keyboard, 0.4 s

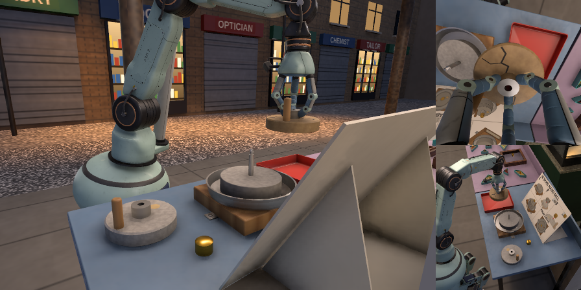R 200 85 716, -1 100 0, 97 1 26, 30, tips 0 -23 147, 20 11 146, -20 12 147. Base. Camera 1118, 0 24 97, 100 -1 0

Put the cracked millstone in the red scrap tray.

> d39 f55 w40 e1 x15
